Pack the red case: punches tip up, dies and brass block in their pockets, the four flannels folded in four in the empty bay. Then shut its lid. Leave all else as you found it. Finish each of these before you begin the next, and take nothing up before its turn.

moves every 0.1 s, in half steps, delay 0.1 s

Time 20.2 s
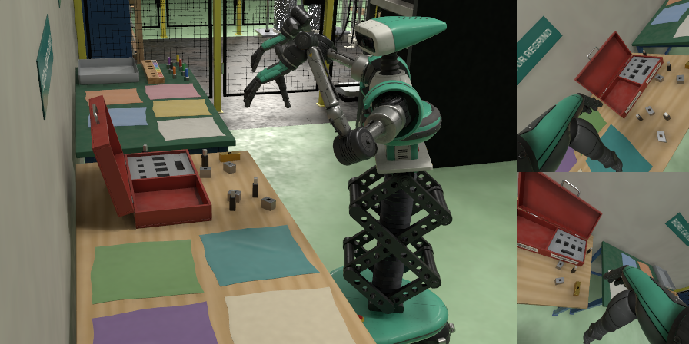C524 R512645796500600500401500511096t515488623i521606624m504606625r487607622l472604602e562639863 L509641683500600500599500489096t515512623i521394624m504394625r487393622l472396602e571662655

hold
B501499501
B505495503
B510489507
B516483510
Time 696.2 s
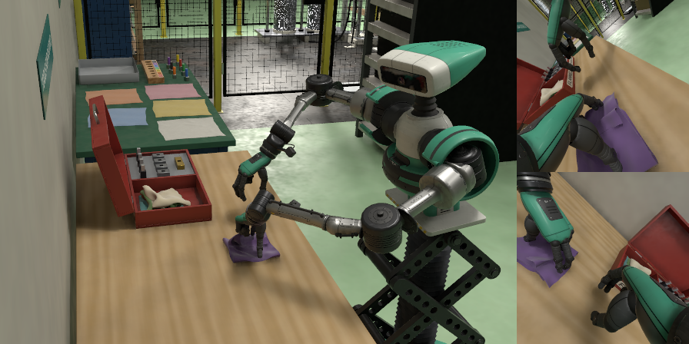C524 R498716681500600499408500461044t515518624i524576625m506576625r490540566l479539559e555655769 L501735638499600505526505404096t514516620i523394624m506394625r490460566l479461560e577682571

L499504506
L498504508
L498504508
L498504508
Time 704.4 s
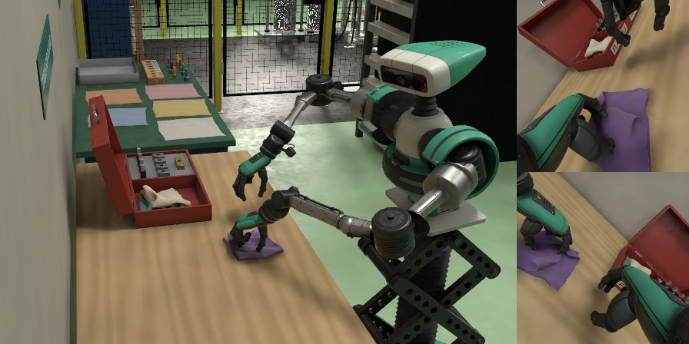C524 R498716681500600499408500461044t515518624i524576625m506576625r490540566l479539559e555655769 L497734634495600502589506455042t516482623i524426625m506425625r490460566l479461560e583681564

L494506501t501532494i500481500m500485501
L494504501500500500500t501523493m500482500
L493504503t500511496i500492500m500485500
L493502505t499502499m500489499
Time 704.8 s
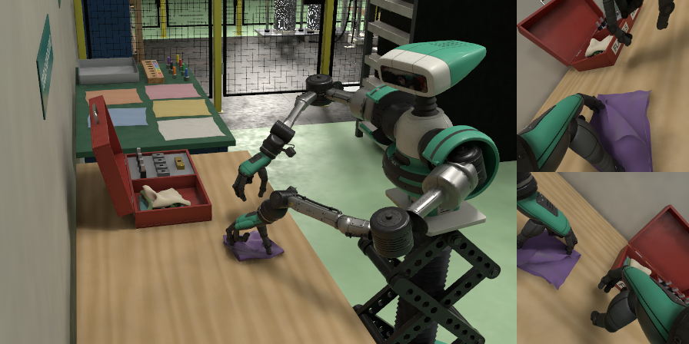C524 R498716681500600499408500461044t515518624i524576625m506576625r490540566l479539559e555655769 L496735634495600502589505455096t517523619i524400625m506401626r490460566l479461560e582681565

L495502503t498486506i500503501m500503500
L495502503t499475509i499509502m500511501r500500498l500500498
L493504503t499466509i499514502m500518500r500500497l501500497
L493506503t500461507i499516502m500519500
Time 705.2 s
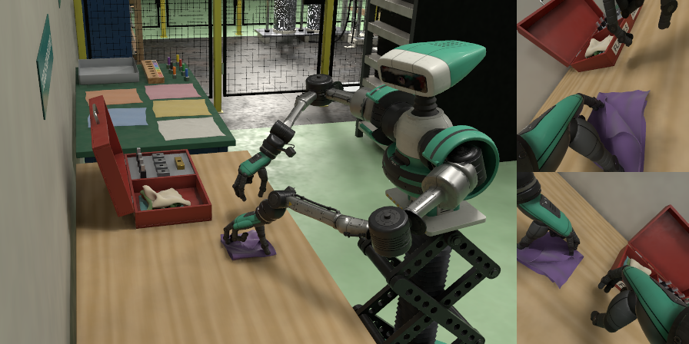C524 R498716681500600499408500461044t515518624i524576625m506576625r490540566l479539559e555655769 L494735635495600502589506455096t515518621i524400626m506398625r490460566l479461559e581681566

L493508503t501471504i500510500m500511499r500500497l501499497
L493510503t501483502r500500497
L491510502t502496500i500499499m500499500l500500498
L491508502t501500499i500498499r500500497l500500498
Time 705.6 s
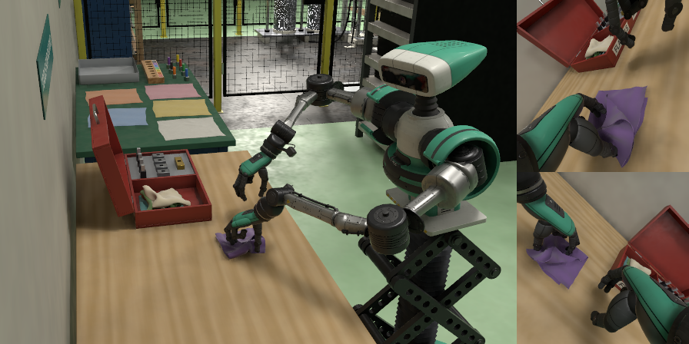C524 R498716681500600499408500461044t515518624i524576625m506576625r490540566l479539559e555655769 L493734635496600502589504455063t514493627i523415627m506415625r490460562l479460556e580680567

L491506502t501514497i500485498m500485500r500500505l500501504
L491504502t501517496i501484498m500484500r500499504
L493504503t501518496i500487499
L493502503t501513497i500495500r500500502
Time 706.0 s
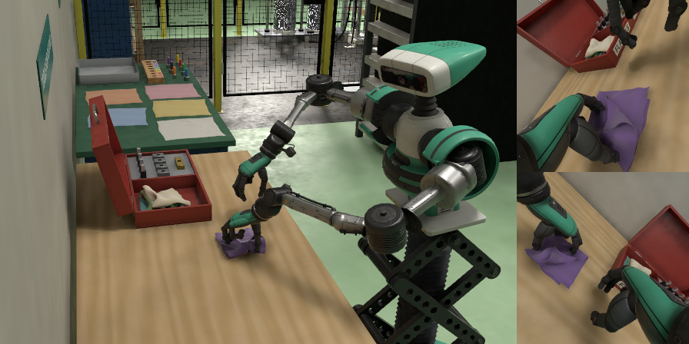C524 R498716681500600499408500461044t515518624i524576625m506576625r490540566l479539559e555655769 L492734636496600502589504455079t515500625i523406626m506407625r490460563l479461556e579680568

L495502503t501507498m500498500
L495502503t501502499
L493502503t500499500
L493502503t500496501
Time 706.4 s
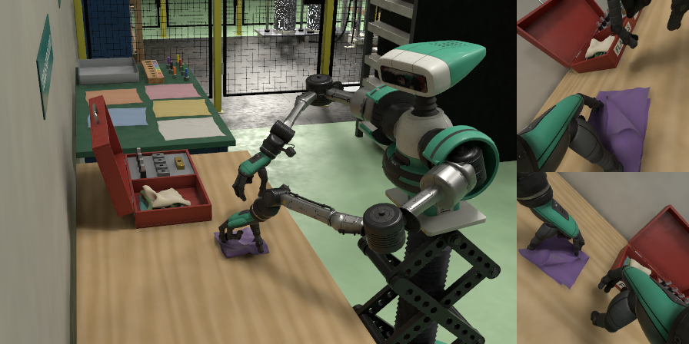C524 R498716681500600499408500461044t515518624i524576625m506576625r490540566l479539559e555655769 L491735637495600502589505455096t515517621i524397625m506398625r491460566l479461559e578681569

L493502503t500494501
L493504503t500493502
L493504505t501493502
L493504505t501492502m500499500
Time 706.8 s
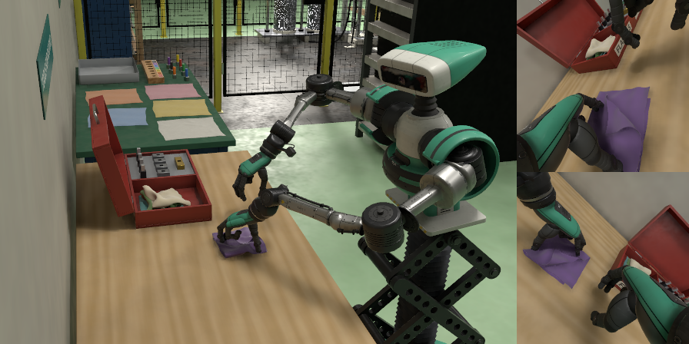C524 R498716681500600499408500461044t515518624i524576625m506576625r490540566l479539559e555655769 L489735637495600502589505455096t516514622i524398625m506398625r491460566l479461559e578681570

L493504503t501491502
L493504503
L493506503
L493506503t499497500
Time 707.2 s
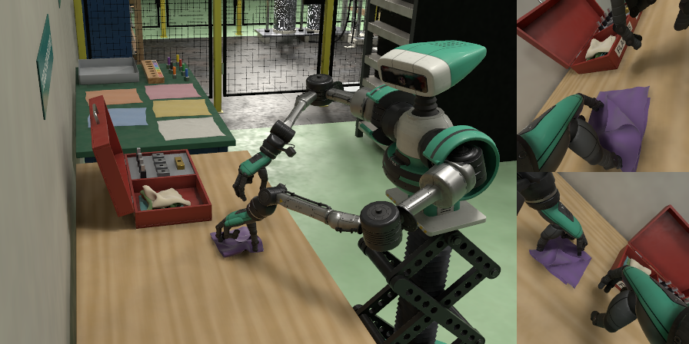C524 R498716681500600499408500461044t515518624i524576625m506576625r490540566l479539559e555655769 L488734638496600502589505455096t516508623i524398625m506398625r491460566l479461559e577681572

hold
hold
hold
L500490500500502502500t499488502i500504500m500506500
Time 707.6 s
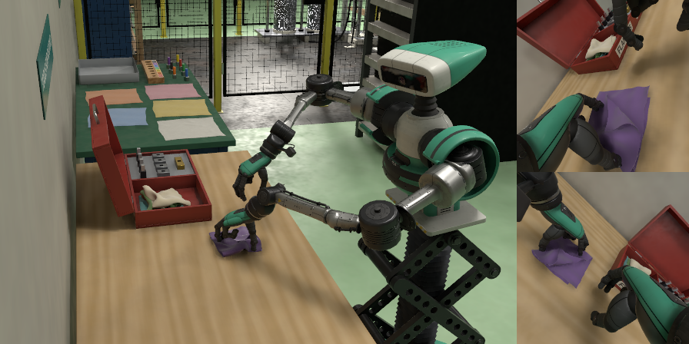C524 R498716681500600499408500461044t515518624i524576625m506576625r490540566l479539559e555655769 L488734638496600502589504455095t516507623i524398625m506397625r491460566l479461559e576681572

L500476500502504502500t499484502i500509500m500511500
L498456498502506502500t499484501i500510500m500512500
L501444494502510502500t500490500i500510500m500512500
L500450492502518502500t500493499i500511499m500512500
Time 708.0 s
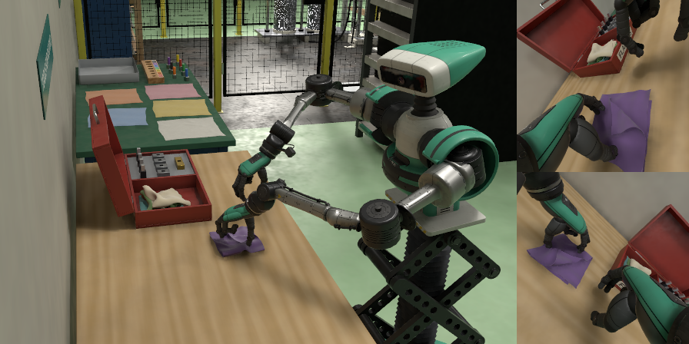C524 R498717681500600499408500461044t515518624i524576625m506576625r490540566l479539559e555655769 L487729638495600502588505453068t515491625i523407626m506409625r491460566l479461559e576679571

L497466487502526502500t500493500i500510500m500512500
L495482487502532500500t500491500i500510500m500512500
L495486485502534500500t500491500i500512500m500512500
L497492485502534500500t500491500i500512500m500512500
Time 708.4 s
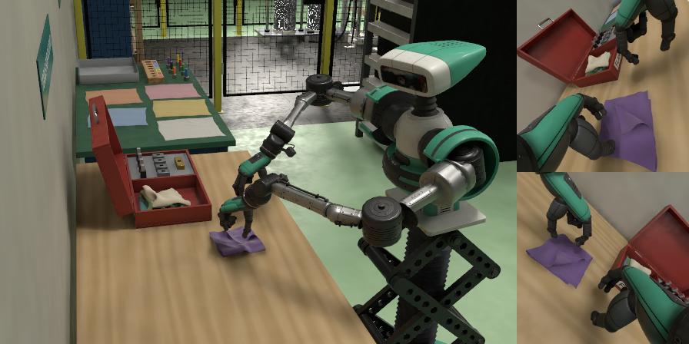C524 R498716681500600499408500461044t515518624i524576625m506576625r490540566l479539559e555655769 L487723636495600504579507439049t515484625i523419626m506422625r491460566l479461559e577677570

L498492483502534502500t500491500i500512500m500510500
L496492483502536502500t500496500i500505500m500505500
L494490482502536502500t500496500i500506500m500503500
L493492484502536500500t500495499i500504499m500503499
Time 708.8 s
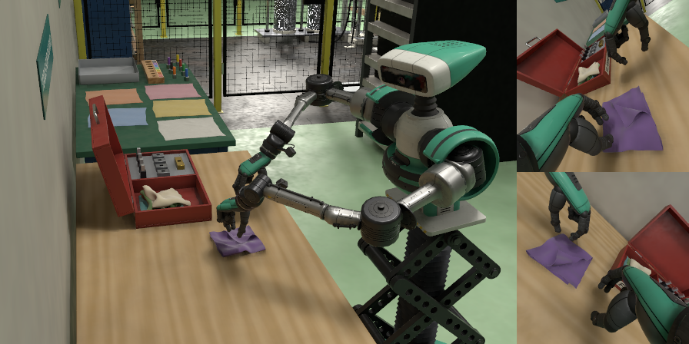C524 R498716681500600499408500461044t515518624i524576625m506576625r490540566l479539559e555655769 L486721633495600506562508422025t515474625i523433626m506434625r491460566l479461559e576677571

L495492485502534500500t501482495i499510498m499509497r499499498l500499498
L497494485500534502500t500497499i500502499m500502499r499500500l500500501
L497494485500534502500t500503501i501498501m500498501r500500501l500500501
L497496485502536500500i501496501
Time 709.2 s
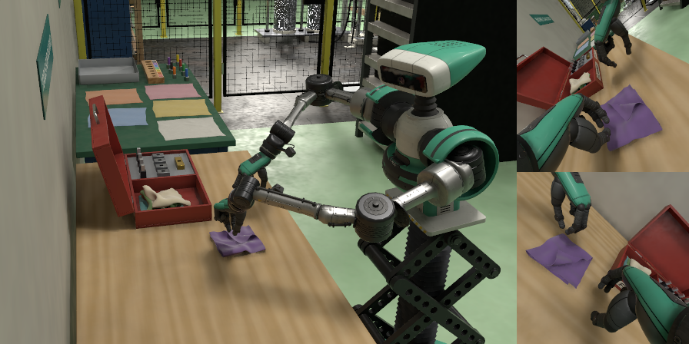C524 R498716681500600499408500461044t515518624i524576625m506576625r490540566l479539559e555655769 L485719629496600508538509408010t515464622i523439624m506440624r490460565l479461559e573677575

L495498485502536500500
L495500485502536500500
L493500486502534500500
L495502487502532500500
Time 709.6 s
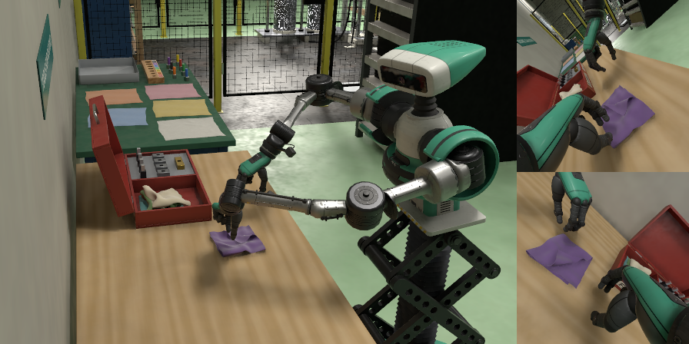C524 R498716681500600499408500461044t515518624i524576625m506576625r490540566l479539559e555655769 L485719626498599511517511402019t515470624i524436625m506436625r490460566l479461560e568674584

L500502492500524500500e468442612
L505502495498514502500e480454586
hold
L503498497
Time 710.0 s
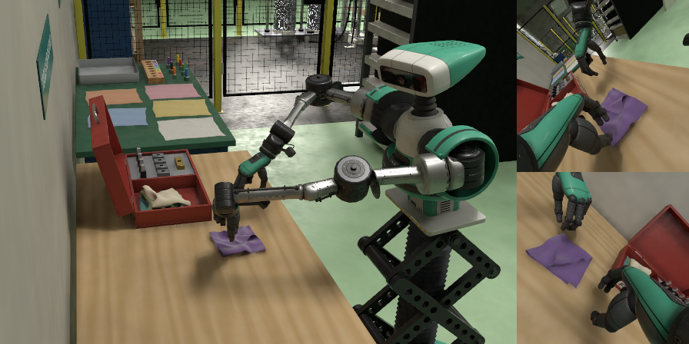C524 R498716681500600499408500461044t515518624i524576625m506576625r490540566l479539559e555655769 L485720625500599512499512401020t515470624i524436625m506436625r490460566l479461560e562664603

hold
L500498500500500500500
hold
hold
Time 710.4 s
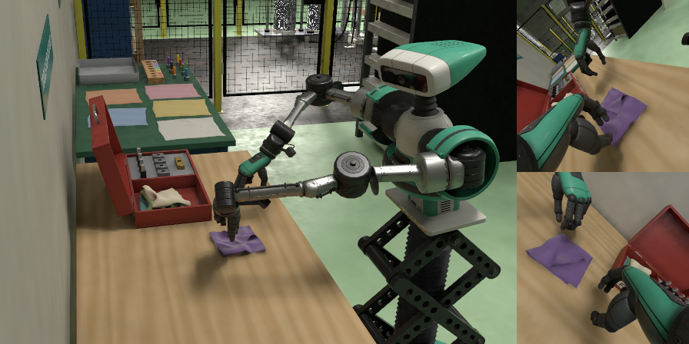C524 R498716681500600499408500461044t515518624i524576625m506576625r490540566l479539559e555655769 L485719625500599512499512401020t515470624i524436625m506436625r490460566l479461560e562663606

hold
L498504502500496500500t500495500i500504500m500504500e509532443
L507506506500494500500t500494500m500505500e523558392
L526510510500492498500i500505500m500505500e538566377
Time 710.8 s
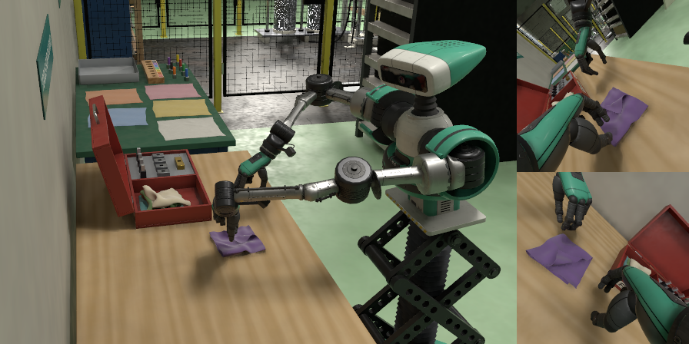C524 R498716681500600499408500461044t515518624i524576625m506576625r490540566l479539559e555655769 L485720625499599511501511401016t515468624i524438625m506438625r490460566l479461560e562665602

L541514520500488498500t500495500i500505500m500505500e544560397
L544516524500484498500t500499500i499500500m500501500e547554420
L543518526500482500500t501491497i499504499m500504498r500500499l500500499e543544436
L539522525500484500500t500499500i500502500m500501500r499500500l501500500
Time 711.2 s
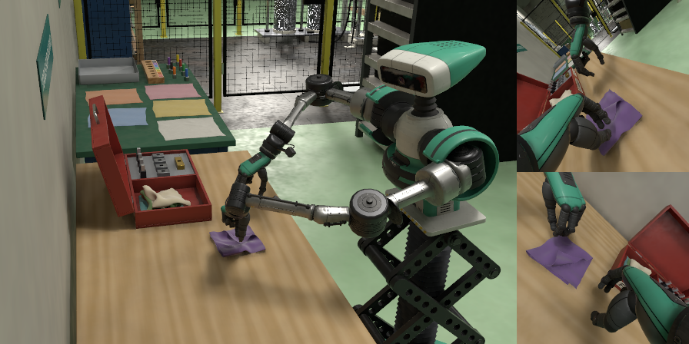C524 R498716681500600499408500461044t515518624i524576625m506576625r490540566l479539559e555655769 L491722628499599511508511401006t515463625i524442625m506443625r490460566l479461560e570677581

L534532522500488500500t500493498i500504499m500504499r500500499l500500499
L523534517500492498500t501488495i499506497m500506497r500500497l500500498
L514534509t500502500i500499500m500499500r500500501l500500501
L507528506502498500500t499506502i501498501m500498501r500500501l500500501
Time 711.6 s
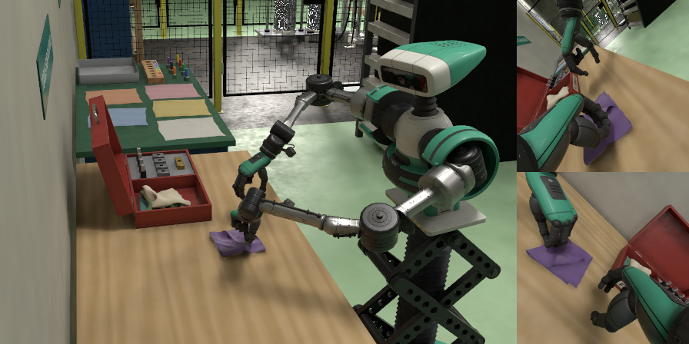C524 R498716681500600499408500461044t515518624i524576625m506576625r490540566l479539559e555655769 L498729633499599510518510402000t516455622i523446624m506447623r490460564l478461558e576683574

L502522502
L500514500i500500501m500499501
hold
hold
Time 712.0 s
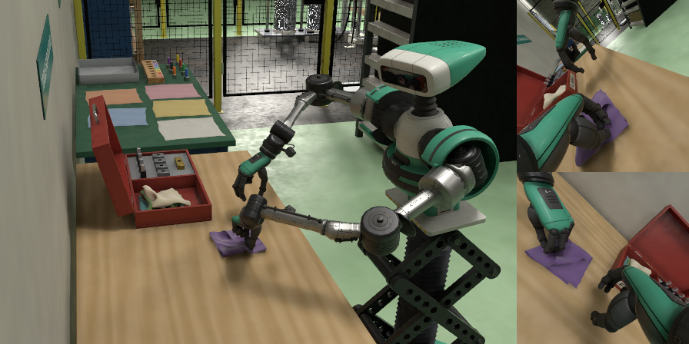C524 R498716681500600499408500461044t515518624i524576625m506576625r490540566l479539559e555655769 L498733633498599511518511402003t515462624i524444625m506444625r490460566l478461560e577686574

hold
L500500500
L500504500
L502506502
L502506502
hold
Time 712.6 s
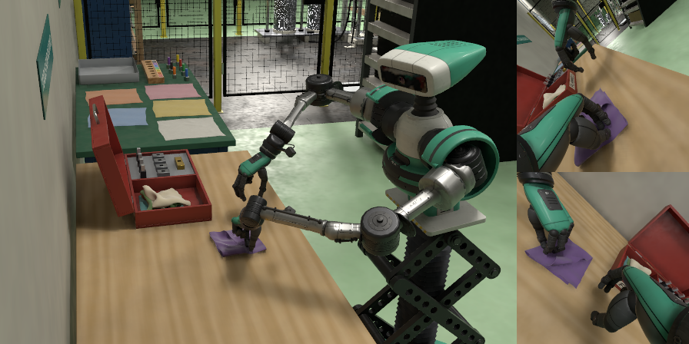C524 R498716681500600499408500461044t515518624i524576625m506576625r490540566l479539559e555655769 L498734633498599511518511402004t515463624i523444626m506444625r490460566l478461560e578686574

L500502500
hold
Lt501500500
hold
Lt501503500i500497500m500497500
L500504502t501509500i500491500m500492500
L499504506t501517500i500486500m500487500
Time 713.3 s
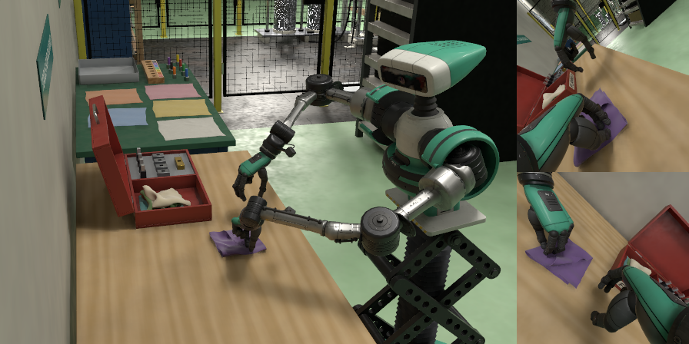C524 R498716681500600499408500461044t515518624i524576625m506576625r490540566l479539559e555655769 L498734633498599511518511402004t515463624i523444626m506444625r490460566l478461560e577686575

L501504506t501525499i500483500m500483500
L501504506t501531499i500482500m500482500
L499506504t501534497i500482500m500482500
L499506504t501536496i500482500m500482500
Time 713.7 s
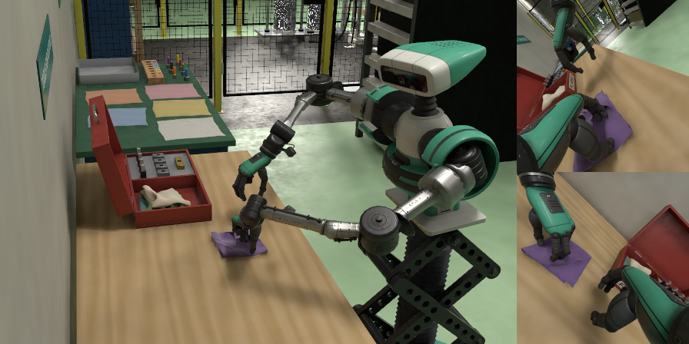C524 R498716681500600499408500461044t515518624i524576625m506576625r490540566l479539559e555655769 L498734635498599511518511402048t515485623i523423626m506423625r490460566l478461560e577686575

L500508502t501536494i500482500m500482500
L499508504t502532492i500484500m500482500
L499506504t502522492i500486499m500485500
L499502506t501510495
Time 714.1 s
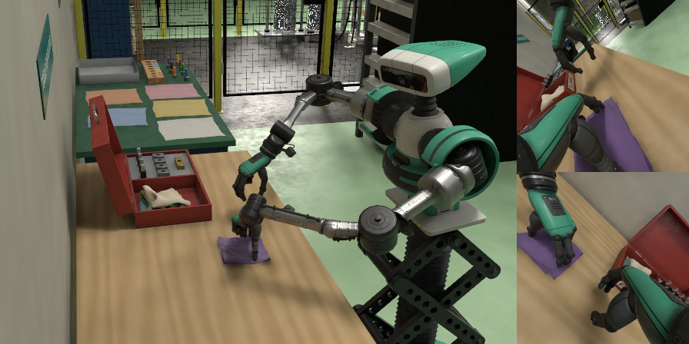C524 R498717681500600499408500461044t515518624i524576625m506576625r490540566l479539559e555655769 L498734636498599510518510402096t517526617i524399626m506400626r490460566l478461560e577686576

L499500506t500502499
L499502506t499497502
L499502506t498492504
L499504506500500500500t498491504
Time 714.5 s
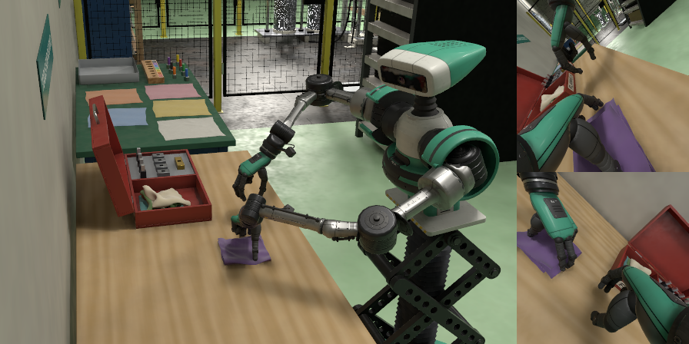C524 R498716681500600499408500461044t515518624i524576625m506576625r490540566l479539559e555655769 L497735637498599510518511402096t517529616i524394624m506394625r490460566l478461560e576686577

L498506508t498489505
L498504508t498486506
L498504508t498484507
L500506508t499483506
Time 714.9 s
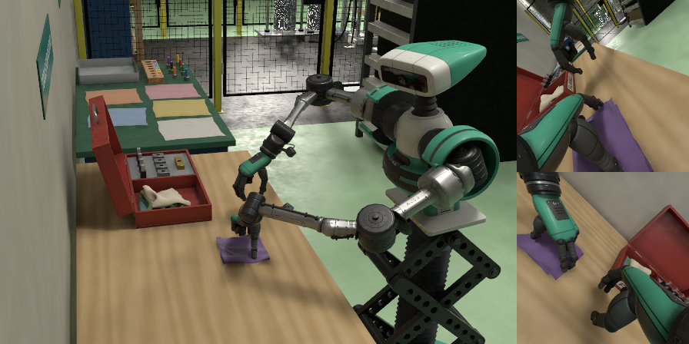C524 R498716681500600499408500461044t515518624i524576625m506576625r490540566l479539559e555655769 L497735638498600509518509402096t515524618i524394624m506394625r490460566l478461560e576686578

L500506510t499483506
L500506510t500483505
L498506510t501484505
L498506508t502485504
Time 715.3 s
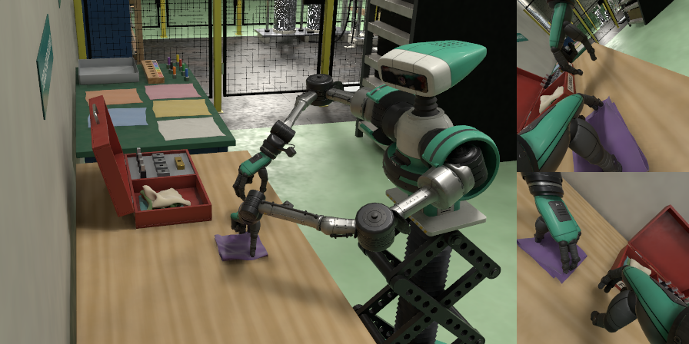C524 R498716681500600499408500461044t515518624i524576625m506576625r490540566l479539559e555655769 L497734640498600509518509402096t513515622i524394624m506394625r490460566l478461560e575686579

L500506508
L500506508t502489503
L500506510
L500506508t502493502
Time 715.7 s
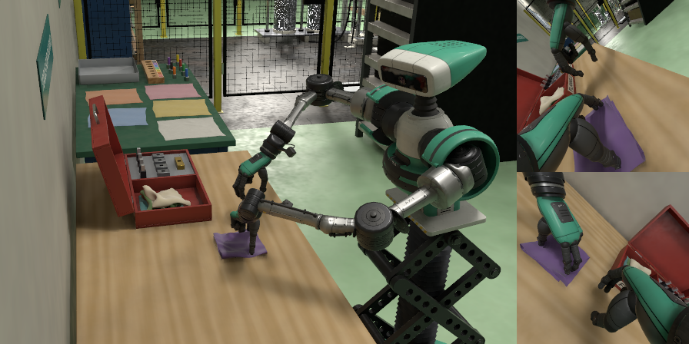C524 R498716681500600499408500461044t515518624i524576625m506576625r490540566l479539559e555655769 L497734641498600509518509402096t514508624i524394624m506394625r490460566l478461560e574685580

L500506508t502494501
L500506508t502496501
L500506510t502497501
L500506510t502498501
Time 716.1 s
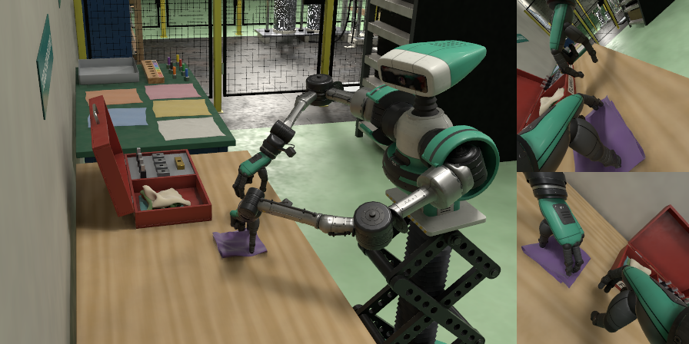C524 R498716681500600499408500461044t515518624i524576625m506576625r490540566l479539559e555655769 L496733643498600509518509402096t515508624i524394624m506394625r490460566l478461560e574685580

L500504508t502497501
L501504506t502497501
L500506508
L500506508
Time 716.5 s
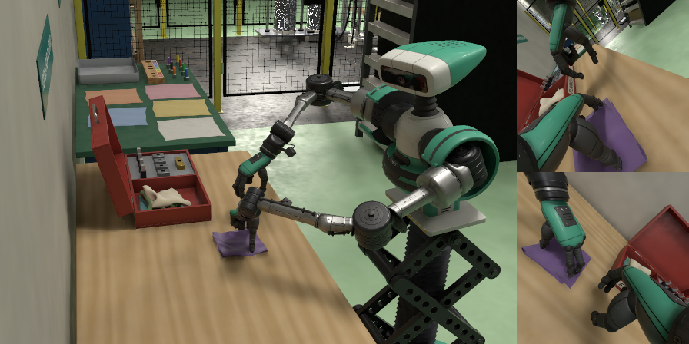C524 R498716681500600499408500461044t515518624i524576625m506576625r490540566l479539559e555655769 L496733644498600509518510402096t515510624i524394624m506394625r490460566l478461560e574686581

L500504508t501497501
L499504506
Lt501497501
hold
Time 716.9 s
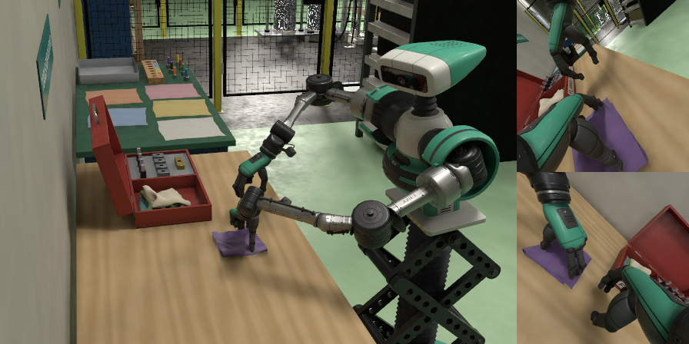C524 R498716681500600499408500461044t515518624i524576625m506576625r490540566l479539559e555655769 L496734646498600510518510402096t516512623i524394624m506394625r490460566l478461560e573686582

L502504502
hold
Lt500497501
L500490500500500500500t499492502i500510502m500506500
L500472500t499487502i500516502m500511500
L505454495500498500500t499488501i500515501m500512500
L512442482500492500500t499490500i500510500m500512500
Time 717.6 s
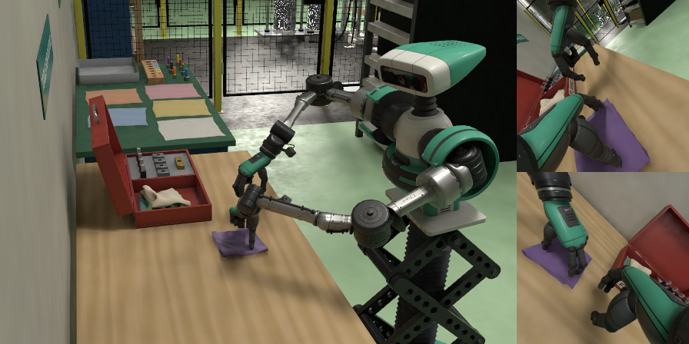C524 R498716681500600499408500461044t515518624i524576625m506576625r490540566l479539559e555655769 L496732646498600509518509402095t516508624i524400625m506397625r490460566l478461560e573685582

L518444465500482500500t500492499i500509499m500512500
L525456452500472498500t500491500i500509500m500512500
L529470443498466498500t500490500i500504500m500510500
L532474442498464498500t500496500i500504500m500505500e549488427
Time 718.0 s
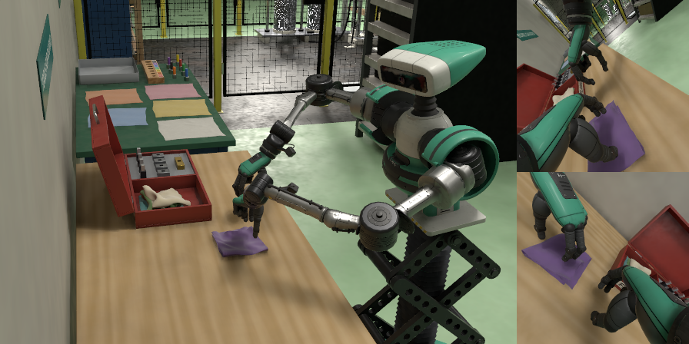C524 R498716681500600499408500461044t515518624i524576625m506576625r490540566l479539559e555655769 L498722641497600509527509404065t515494625i524415625m506413625r490460566l478461560e577682572

L532474440498464498500t500498500m500503500
L532474440498464498500t500498500
L533474438498464498500t500494499i500503500m500504499r500500499l501500499
L533474438498464498500t500499500i501500500m500501500r500499500l501500500
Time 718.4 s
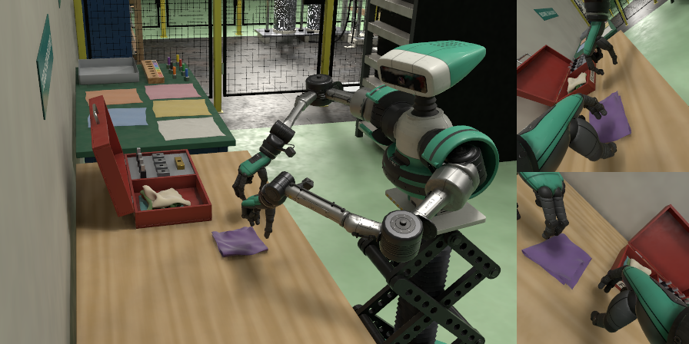C524 R498716681500600499408500461044t515518624i524576625m506576625r490540566l479539559e555655769 L505716629496600507550508414053t515488625i524420625m506420626r490460566l478461560e588680558

L532476440498464498500t500499500i500499500r500500501
L532480442498464500500t500501500i500499500r500500501
L533486444500464500500m500499500
L533488446500464500500
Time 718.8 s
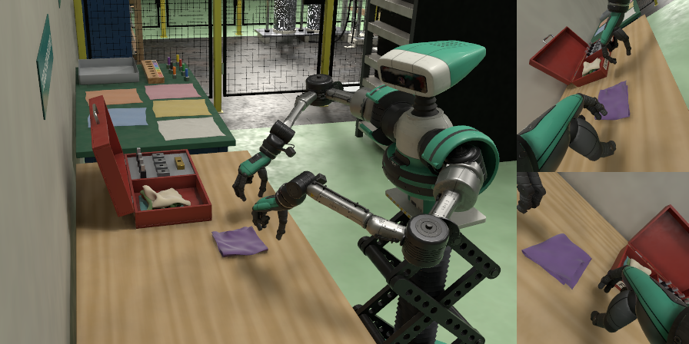C524 R498716681500600499408500461044t515518624i524576625m506576625r490540566l479539559e555655769 L512711615495600505573507432050t515485625i524421625m506421625r490460566l479461560e599677548

L535490446500464500500
L535488446500464500500e558476472
L535488446500464500500
L533488446500464500500
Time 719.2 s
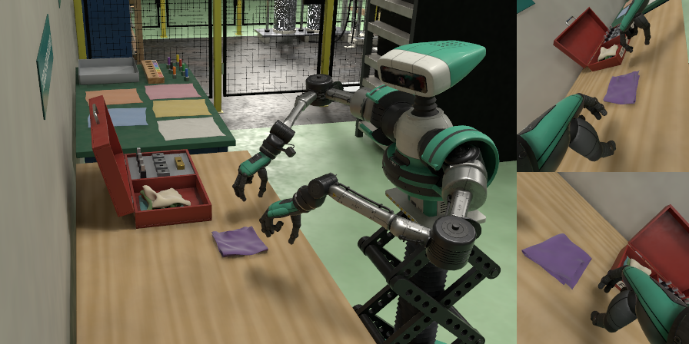C524 R498716681500600499408500461044t515518624i524576625m506576625r490540566l479539559e555655769 L519709604493600504588508453050t515485624i524421625m506421625r490460566l479461560e611673542

L535490444500464500500
L535490444500464500500
L535490446500464500500
L533490446500464500500
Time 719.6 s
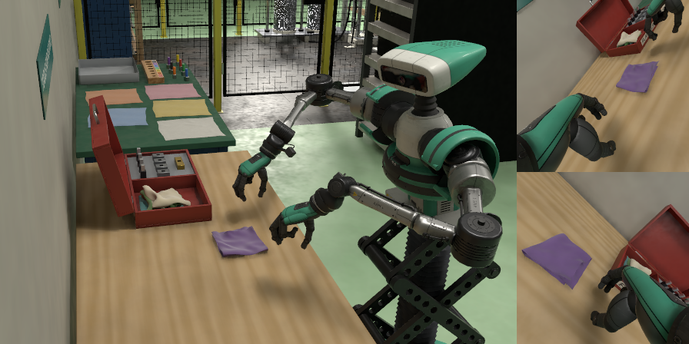C524 R498717681500600499408500461044t515518624i524576625m506576625r490540566l479539559e555655769 L526706593492600502597509477050t515485624i524421625m506421625r490460566l479461560e623669538

L532490450500466500500
L526490457500470500500
L522492466500476500500
L516494475500482500500
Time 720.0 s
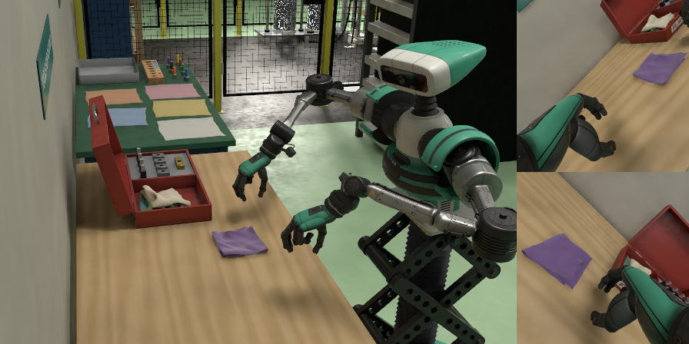C524 R498716681500600499408500461044t515518624i524576625m506576625r490540566l479539559e555655769 L532704582491600500600509501050t515485624i524421625m506421625r490460566l479461560e633664536

L510498484500490500500
hold
L500500498
hold
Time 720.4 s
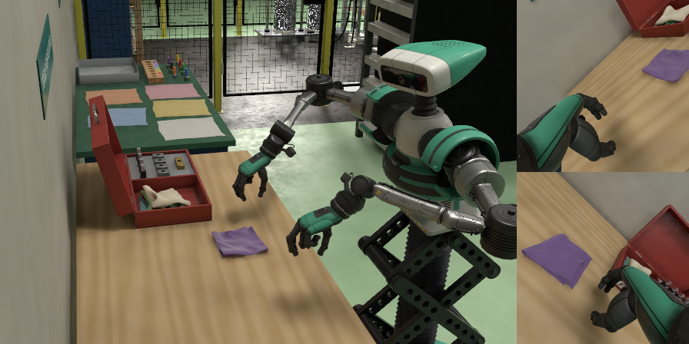C524 R498716681500600499408500461044t515518624i524576625m506576625r490540566l479539559e555655769 L534703579490600500599510509050t515485624i524421625m506421625r490460566l479461560e636663536

hold
R494500482
R484502463
R471504438500502498500
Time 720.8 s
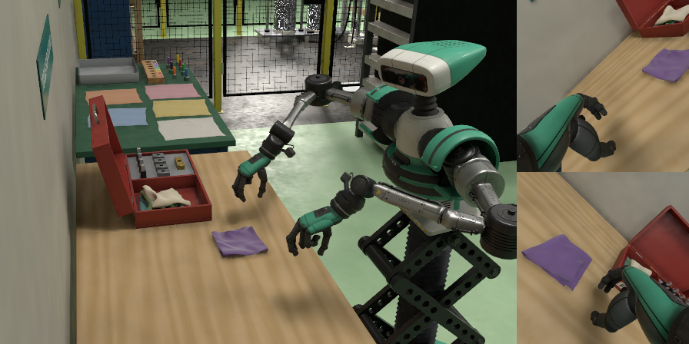C524 R498716680500600499408500461044t515518624i524576625m506576625r490540566l479539559e554655768 L534703579490600500599510509050t515485624i524421625m506421625r490460566l479461560e636663536

R462506422502504498500
R461506411502506498500
R461506411
R460506413500504500500
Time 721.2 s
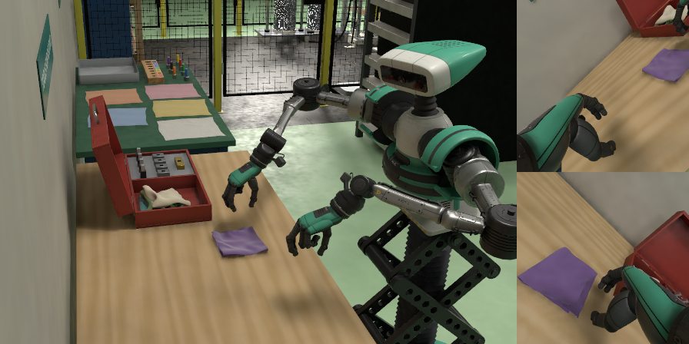C524 R490718663502600501407502464044t515518624i524576625m506576625r490540566l479539559e543654755 L534703579490600499599510509050t515485624i524421625m506421625r490460566l479461560e636663536

R460510413500506500500
R463524418500506500500
R468540425
R478552446500504502500
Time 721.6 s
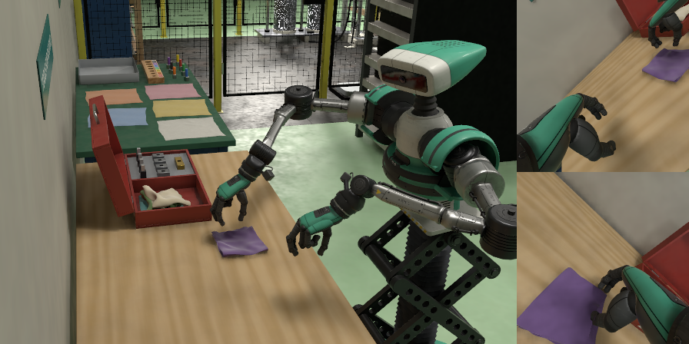C524 R483721646503600501406503467044t515518624i524576625m506576625r490540566l479539559e535656736 L534703579490600499599510509050t515485624i524421625m506421625r490460566l479461560e636663536

R487556468
R494548488
R498536498
R500520500
